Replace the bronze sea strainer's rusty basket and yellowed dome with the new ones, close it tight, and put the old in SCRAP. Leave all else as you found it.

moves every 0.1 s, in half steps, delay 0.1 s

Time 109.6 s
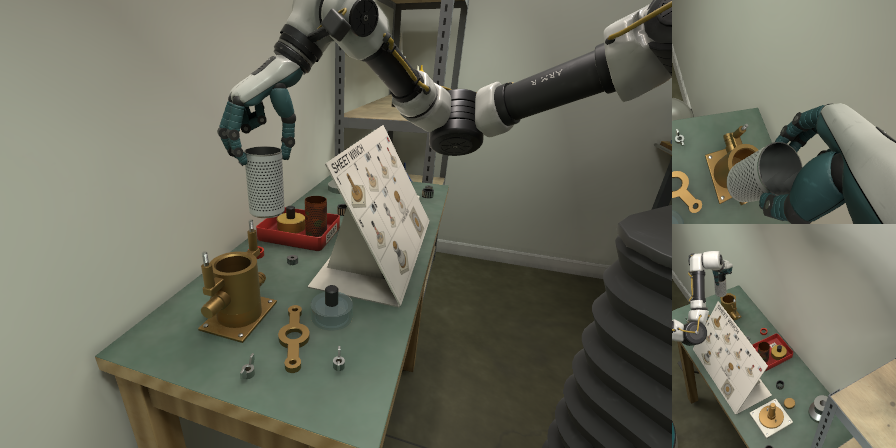C524 R470534389500600500407500464048t515514624i524578625m506577625r490542556l478542551e555528427

hold
hold
hold
hold
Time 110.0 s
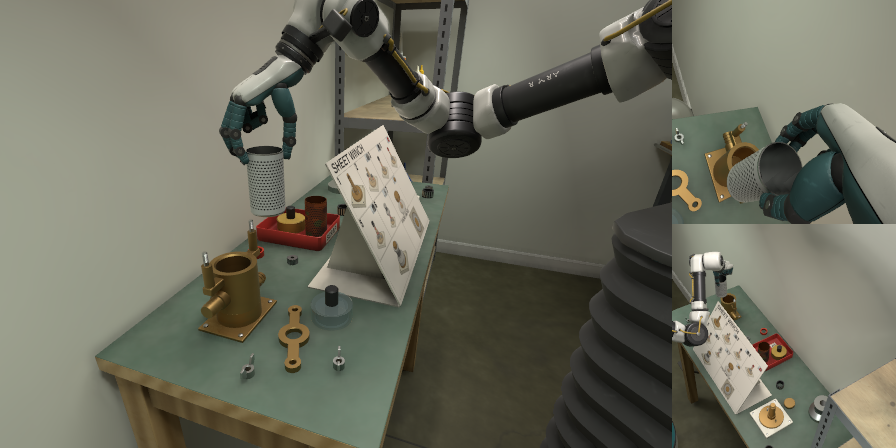C524 R471534390500600500407500464048t515514624i524578625m506577625r490542556l478542551e554529426

hold
hold
hold
hold
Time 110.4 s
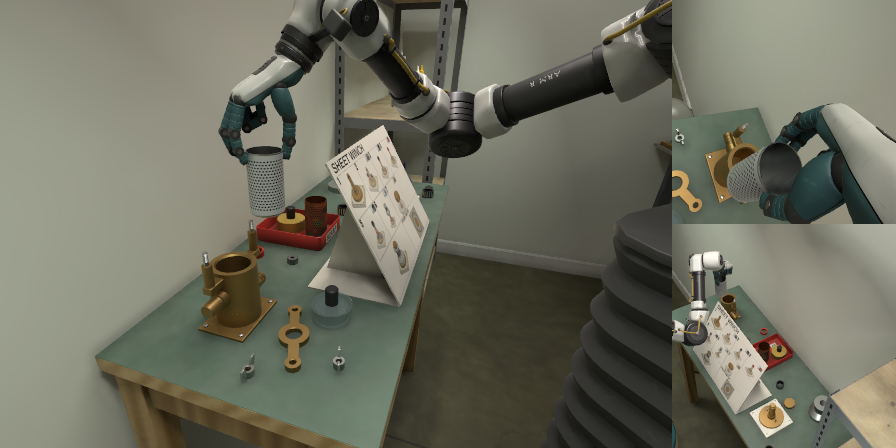C524 R471534390500600500407500464048t515514624i524578625m506577625r490542556l478542551e554529426

R481514495500508500500
R458534490500516500500
R435558485500526500500
R425566482500530500500
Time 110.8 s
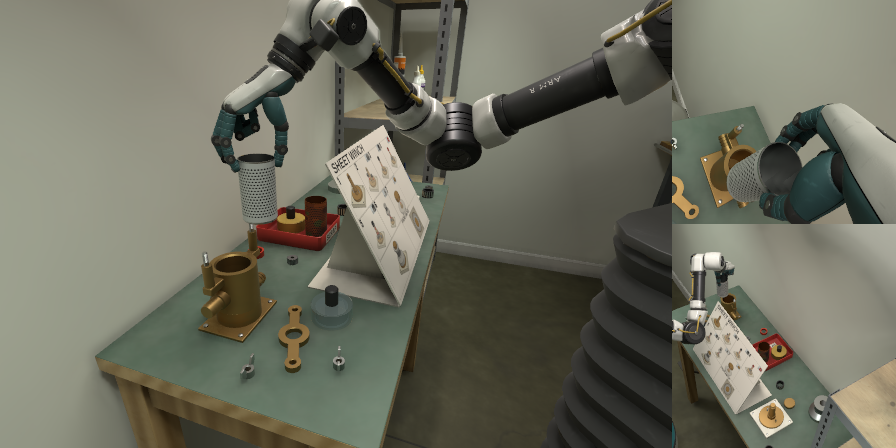C524 R466538389500600500405500470048t515514624i524578625m506577625r490542556l478542551e552533420

R439566484500524500500
R462558489502516500500
R486534498
R498512500
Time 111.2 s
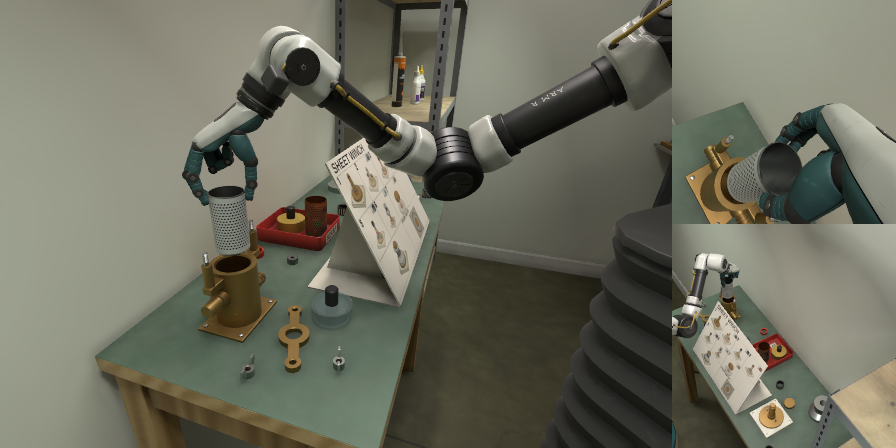C524 R455550387501600500401501483048t515514624i524578625m506577625r490542556l478542551e547541403

hold
hold
hold
R501514496
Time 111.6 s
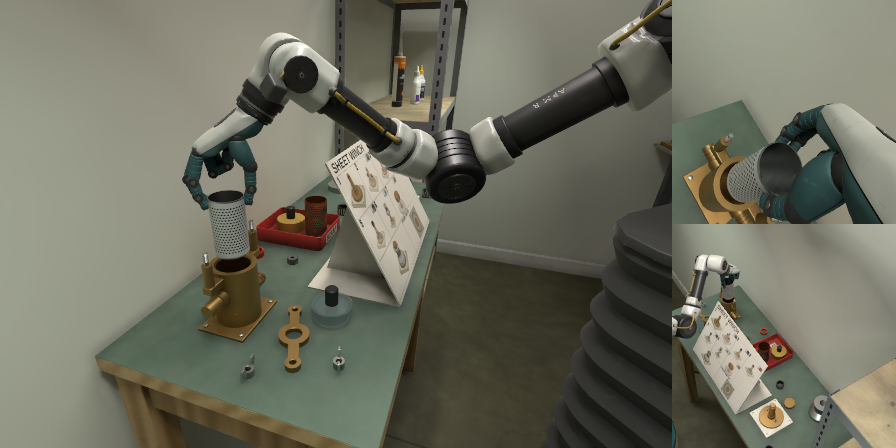C524 R455551387500600500401500484048t515514624i524578625m506577625r490542556l478542551e547542402

R501530496
R504542497
R504540499
R504548499
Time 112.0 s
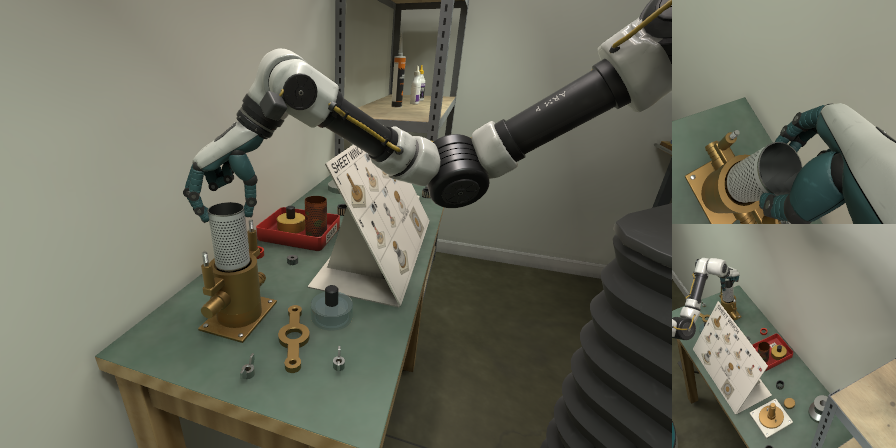C524 R454557387500600500401500484048t515514624i524578625m506577625r490542556l478542551e549544401

R502556500
R502560500
R502558500
R504552497
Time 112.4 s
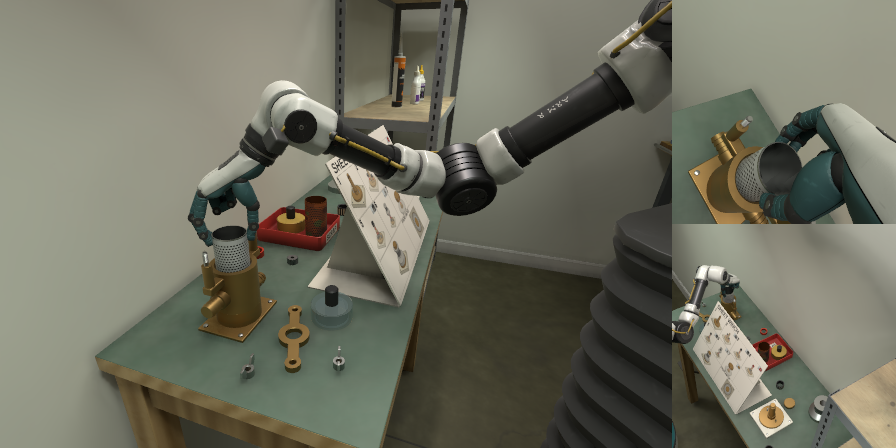C524 R454569387500600500401501484048t515514624i524578625m506577625r490542556l478542551e552547401

R504540497
R504522499
hold
hold
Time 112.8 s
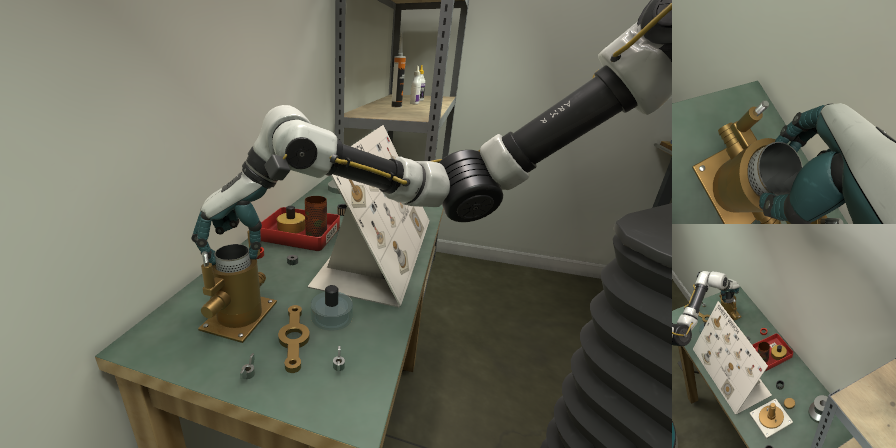C524 R455576387500600500401500484048t515514624i524578625m506577625r490542556l478542551e555550400

hold
hold
Rt500518497r500501499
hold
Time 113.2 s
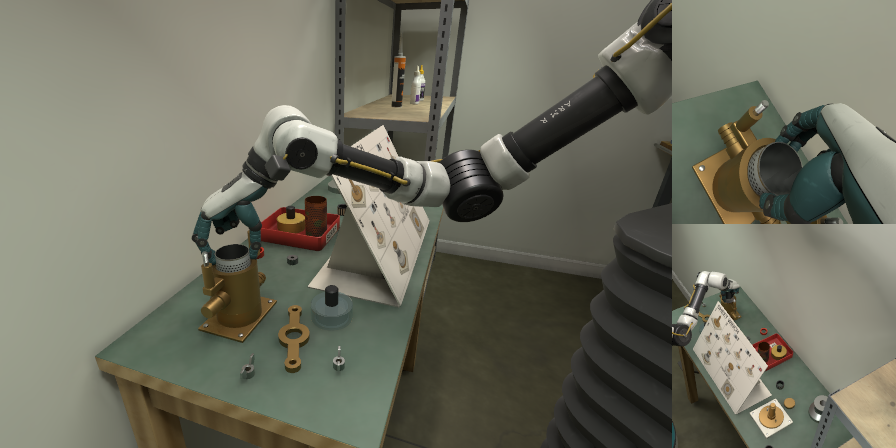C524 R455576387500600500401500484048t515514624i524578625m506577625r490542556l478542551e555550401

hold
Rt500509499i500495499m500495499
Rt501500500i500501500m500499500r500499500
Rt501498500i500502500m500502500
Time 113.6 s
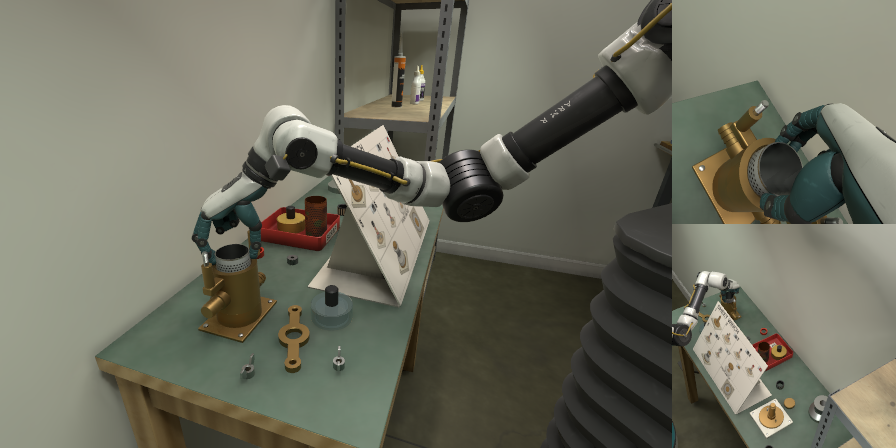C524 R455576387500600500401500484049t515513624i524577625m506577625r490543556l478542551e555550401

Rt500496500i500504500m500504500
Rt500491500i500511500m500512500r500499502l500499501
Rt500489500i500511500m500512500r500499504l500500503
Rt500494500l500499504
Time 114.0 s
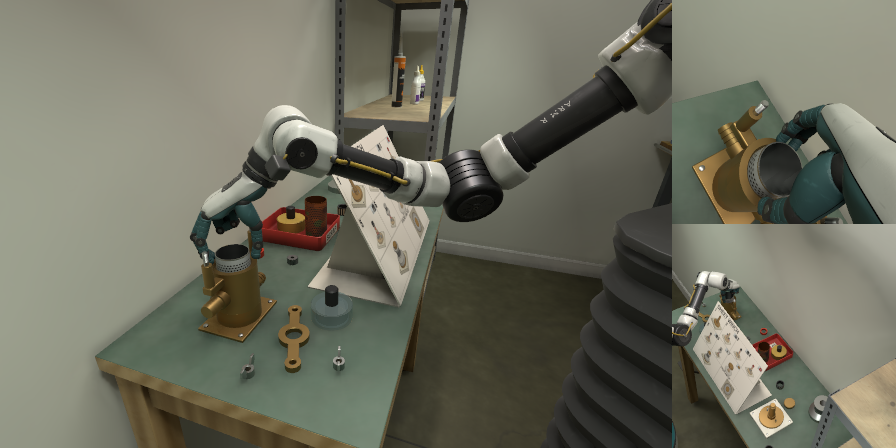C524 R455576387500600500401500484063t515507624i524585626m506585625r490542557l478541552e555550401

Rm500503500r500499506
Rl501498505
Rr500499504l501498503
R506482499500502500500l501499503
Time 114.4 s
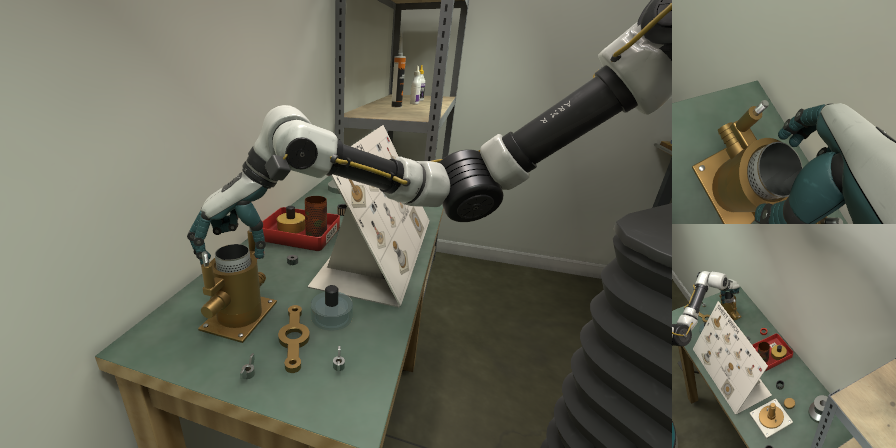C524 R455576387500600500401500484073t515503624i524590625m506591625r490540563l478540556e555550401

R510456499r500500502
R530434500500510502500l500500502
R564430499500522502500l500500501
R597448499500532500500
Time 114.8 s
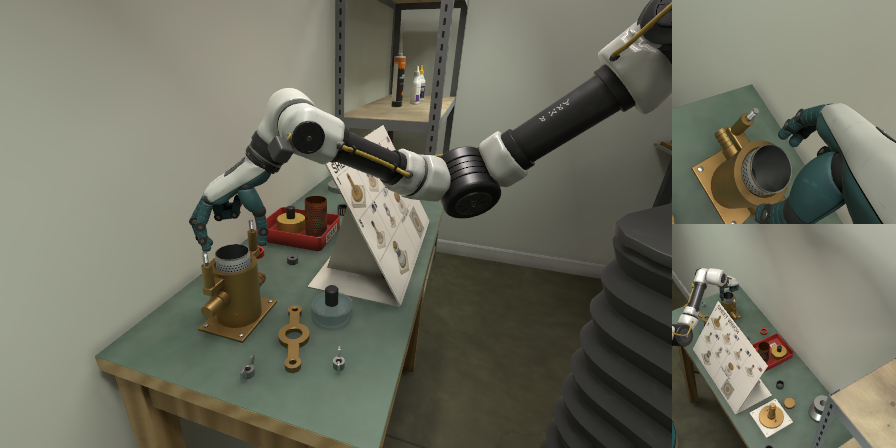C524 R458568387500600500401500488073t515503624i524590625m506591625r490540565l479539559e555549403

R615470498500538498500
R619504498500540498500
R613538498500538498500
R603564498500534498500
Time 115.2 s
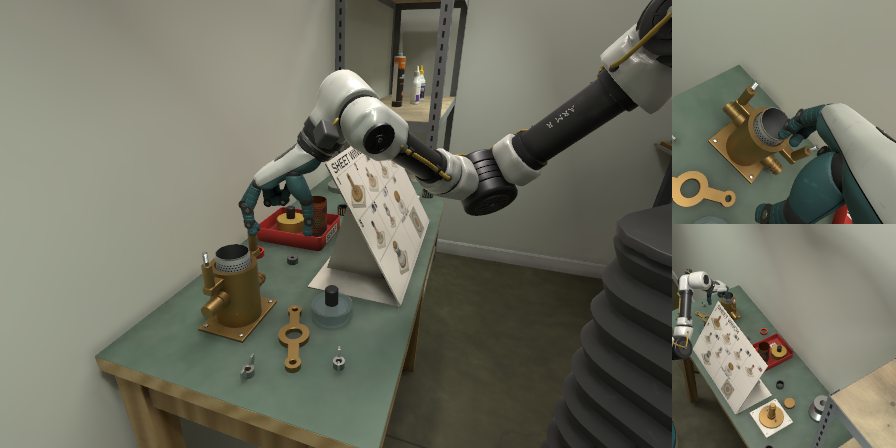C524 R478565387499600500401499513073t515503624i524590625m506591625r490540566l479539560e566553413

R592578497500532498500
R576578497500526498500
R550568497500518500500
R526548498
